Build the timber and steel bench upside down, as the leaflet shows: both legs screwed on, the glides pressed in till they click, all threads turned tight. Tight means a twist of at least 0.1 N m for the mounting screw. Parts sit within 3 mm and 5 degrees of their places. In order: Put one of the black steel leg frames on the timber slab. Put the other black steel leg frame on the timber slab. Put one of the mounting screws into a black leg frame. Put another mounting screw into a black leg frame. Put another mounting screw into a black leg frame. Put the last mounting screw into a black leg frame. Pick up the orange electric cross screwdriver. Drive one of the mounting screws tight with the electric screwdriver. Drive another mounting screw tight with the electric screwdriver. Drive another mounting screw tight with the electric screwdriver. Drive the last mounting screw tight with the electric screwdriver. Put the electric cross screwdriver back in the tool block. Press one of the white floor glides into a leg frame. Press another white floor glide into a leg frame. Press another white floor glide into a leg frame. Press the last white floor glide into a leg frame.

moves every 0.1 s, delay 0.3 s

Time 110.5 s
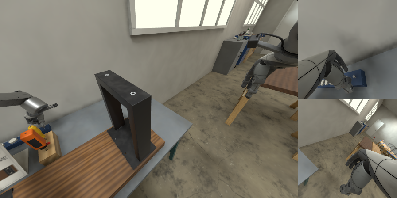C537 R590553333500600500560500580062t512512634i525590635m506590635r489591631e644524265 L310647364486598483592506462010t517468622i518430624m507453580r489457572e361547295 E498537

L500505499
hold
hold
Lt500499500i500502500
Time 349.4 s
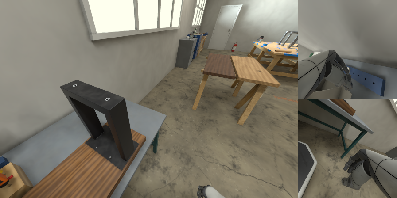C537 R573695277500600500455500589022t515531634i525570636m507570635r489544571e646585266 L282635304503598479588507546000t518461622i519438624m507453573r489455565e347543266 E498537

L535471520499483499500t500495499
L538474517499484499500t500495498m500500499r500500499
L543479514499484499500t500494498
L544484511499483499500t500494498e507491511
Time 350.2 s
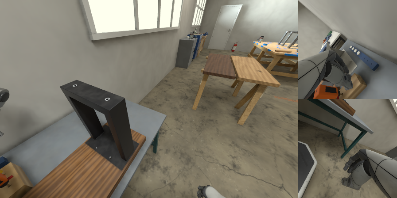C537 R573695276500600500455500589022t515531634i525570636m507570635r489544571e646585266 L313616319512598483557507582000t518461622i519439624m507452570r489454562e351536274 E498537

L510500500500497499500t500495498
Lt499496499i500504498
L501499499t499497499i500503498m500500501r500500502
Lt499497499m500500502r500501502
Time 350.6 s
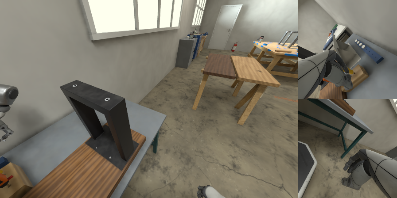C537 R573695276500600500455500589022t515531634i525570636m507570635r489544571e646585266 L321616320514598484549507587000t518461622i519439624m507452570r489454562e351536275 E498537

Lt499497499m500500503r500501502
Lt499497499
R500498499 L501497499t499496499r500500501
R500492499e499493502 L501491499t499496499e500493501
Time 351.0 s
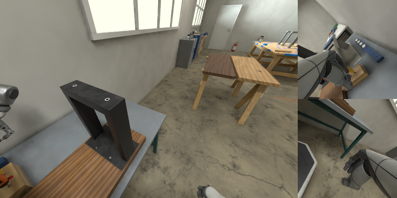C537 R573695276500600500455500589022t515531634i525570636m507570635r489544571e646585266 L321616320515598484549507587000t518461622i519439624m507452572r489455564e351536275 E498537

R500484499e499485503 L501483499t499496499e500485501
R500478500e500479501 L500477499t499497499e501479501
R501475499e501477499 L500474499t499497499e501478501
R501476499e501477499 L501475499t499497499e500479501
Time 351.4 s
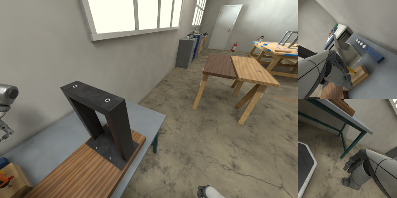C537 R572695276500600500455500589022t515531634i525570636m507570635r489544571e646585266 L321616320515598484549507587000t518461622i519438624m507452573r489455565e351536275 E498537

R500478499e500479500 L501477499t499497499e500480501
R500479499e500479501 L501478499t499497499e500480502
R501479499e500479501 L501478499t499497499e501479502
R501481500e500481501 L501480499t499497499e501481502
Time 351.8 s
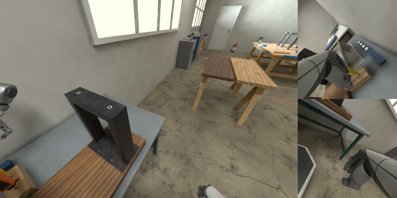C537 R572693276500600500455500590022t515531634i525570636m507570635r489544571e646584266 L321614320515598484549507587000t518461622i519438624m507452573r489455565e351535275 E498537

R500482500e500483500 L500481499t499497499e500483502
R500484499e499484501 L500483499t499496499e500484502
R501489499e498487502 L501488499t499496499e500486504
L501495499t499497499
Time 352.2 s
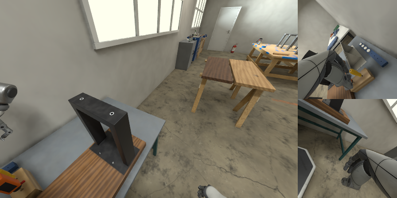C537 R572693277500600500455500589022t515531634i525570636m507570635r489544571e646584266 L321614320515598484549507587000t518461622i519438624m507452573r489455565e351535274 E498537

Lt499497499
R500499499 Lt499497499
Lt499497499
Lt499497499
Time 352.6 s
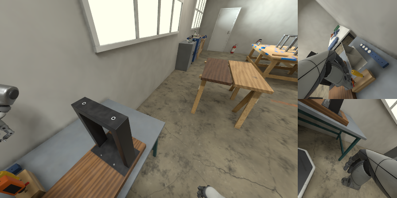C537 R573696276500600500455500589022t515531634i525570636m507570635r489544571e646585266 L321616320515598484549507587000t518461622i519438624m507452573r489455565e351536275 E498537

Lt499497499 B498500502
Lt499497499 B491500510
Lt499496499 B480501522
Lt499496499 B468500536
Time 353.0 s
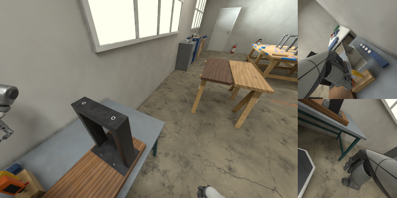C537 R573695276500600500455500589022t515531634i525570636m507570635r489544571e646585266 L321616320515598484549507587000t518461622i519438624m507452573r489455565e351536275 E498537

Lt499496499 B457500548
Lt499497499 B448499557
Lt499497499 B441499565
Lt499497499 B437498571
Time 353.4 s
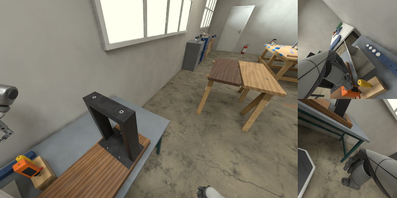C537 R573695275500600500455500589022t515531634i525570636m507570635r489544571e646585265 L321616319515598484549507587000t518461623i519438624m507452573r489455565e351535273 E498537

Lt499496499i501504499 B435498575
Lt499496499 B435498575
Lt499497499 B437498571
Lt499497498 B441499566
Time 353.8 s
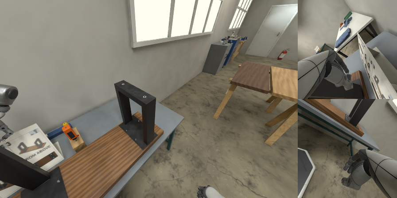C537 R573695276500600500455500589022t515531634i525570636m507570635r489544571e646585266 L321616320515598484549507587000t518461623i519438624m507452573r489455565e352536274 E498537

Lt499497498 B449499558
Lt499496498 B458500548
Lt499496499 B468500536
Lt499497499 B479500523
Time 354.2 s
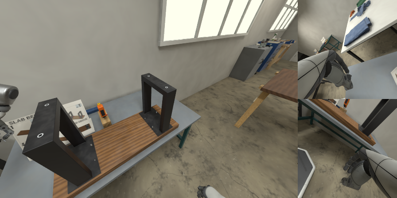C537 R573695277500600500455500589022t515531634i525570636m507570635r489544571e647585267 L321616321515598484549506587000t518461622i519439624m507452573r489455565e352536276 E498537

Lt499497499 B491500510
Lt499497499
Lt499496499
Lt499496499
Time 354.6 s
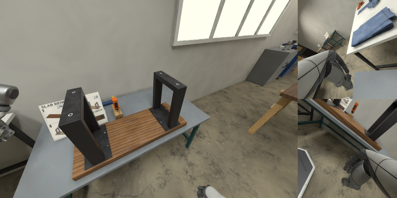C537 R573695277500600500455500589022t515531634i525570636m507570635r489544571e646585268 L321616321515598485549506587000t518461622i519439624m507452573r489455565e352536277 E498537

Lt499497499
Lt499497499
Lt499497499
Lt499497499
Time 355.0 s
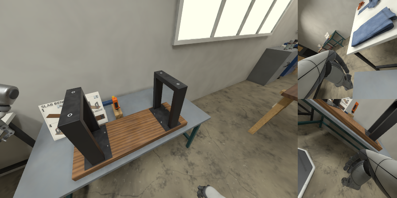C537 R573695276500600500455500589022t515531634i525570636m507570635r489544571e646585266 L321616320515598484549507587000t518461622i519439624m507452573r489455565e351536275 E498537

Lt499497499
Lt499497499
L502500499t499497499
L508504500500497500500t499497499
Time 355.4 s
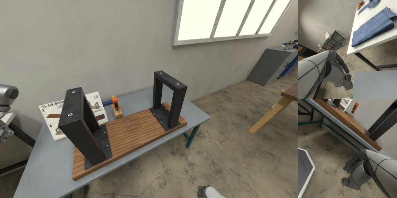C537 R573695276500600500455500589022t515531634i525570636m507570635r489544571e646585266 L321616320515598484549507587000t518461622i519439624m507452573r489455565e351536275 E498537

L515510501500493500500t499497499
L522518503500489500500t499497499
L528523504500486500500t499497499
L533527504500483500500t499497499
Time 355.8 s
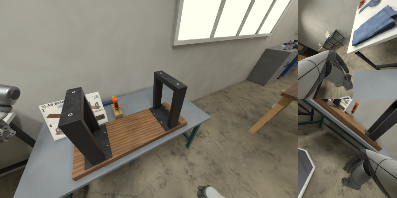C537 R573695276500600500455500589022t515531634i525570636m507570635r489544571e646585266 L324618320516598485545507589000t518461622i519439624m507452573r489455565e352537276 E498537

L534529504500481500500t499496499i500504498
L535530505500480499500t499496499
L534529505501481499500t499495498i501505497m500500499r500500499
L533529504501481499500t499495498
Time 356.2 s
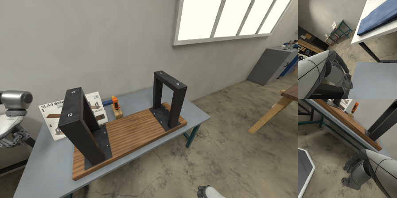C537 R573695276500600500455500589022t515531634i525570636m507570635r489544571e646585266 L337630323518598488522508597000t518461622i519439624m507452573r489455565e352543281 E498537

L532528504501480499500t499494498i501506497m500500498r500499498
L533527504501480499500t499494498i501505498m500500498
L533526504501480500500t499494498
L534526504500480500500t499494498m500500499r500500499e502515505
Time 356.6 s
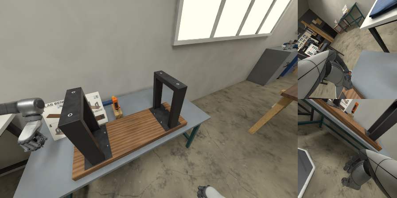C537 R573695276500600500455500589022t515531634i525570636m507570635r489544571e646585266 L352643325521598494494507600000t518461622i519439624m507452572r489455564e353552284 E498537

L534525504501480499500t500498500i500502499e501514504
L535525504501481499500t499502502i499499502m499501510r500502509
L530520503501484499500t500499502i500502502
L515510501t500497501i500502501
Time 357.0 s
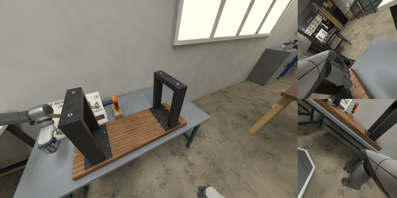C537 R573695276500600500455500589022t515531634i525570636m507570635r489544571e646585266 L366655328521598500465507593000t519457621i520443622m507452570r489454562e354558285 E498537

L504501499t500498499i500502499m500499502r500500502
Lt501494498i501506497m500500498r500500498
Lt501496499i501505498m500500496r500500497
L500499499500500500500r500500497
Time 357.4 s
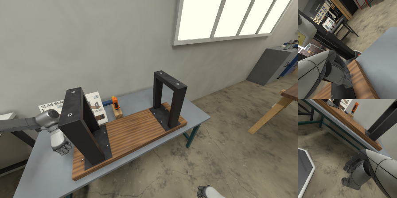C537 R573695276500600500455500589022t515531634i525570636m507570635r489544571e646585266 L374660329521598503453507588000t518456623i520443624m507453580r489456571e354561285 E498537

Lt500496499m500500497r500500497
Lm500500498r500499497
Lt500497498i500503498r500499498
Lr500499500
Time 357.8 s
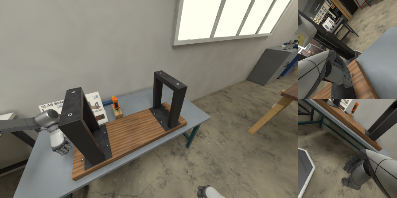C537 R573695276500600500455500589022t515531634i525570636m507570635r489544571e646585266 L374660328522598503453507588000t519456623i520444624m507453576r489456568e354561285 E498537

Lr500500501
R501499500 L500497500i501503498
R502496504500502500500 L498490503502502500500r500500499
R503493508500505500500 L496481507504504501500m500500499
R505489513501508500500 L493471511505505501500
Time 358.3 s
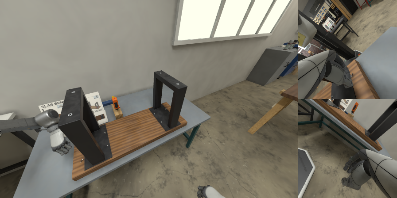C537 R573695276500600500455500589022t515531634i525570636m507570635r489544571e646585266 L374660329522598504453507588000t519456622i520444624m507453575r489455567e354561285 E498537

R507486517501510500500 L492464515507506501500
R508484521501511499500 L491458518508507501500i500502499
R508483524500512499500 L492455520509508501500t500498499
R509483527501513499500e501488506 L493453522509508501500
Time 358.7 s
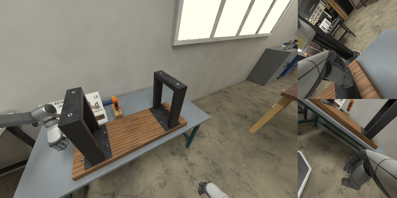C537 R575691282500600500465500594022t515531634i525570636m507570635r489544571e647581265 L371649334521597510459500591000t519456622i520444624m507453574r489455566e353554283 E498537

R510483529501514499500e500488508 L497454523509508501500
R510483531501515499500e500489508 L501454523509508501500
R509484531501515499500e499492508 L504456522509507501500
R508486529501514499500e499493509 L506462520508506501500
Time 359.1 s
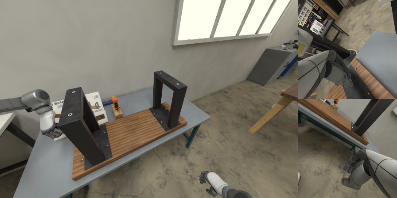C537 R579684294501600500484500599022t515531634i525570636m507570635r489544571e648576267 L368629344522595520470486594000t519456622i520444624m507453574r489455566e353545281 E498537

R507489524501511499500 L507469516506504500500
R505492518501508499500 L505478512504503500500
R503494511501505500500 L504485507503502500500
R502497505501503500500 L502493503
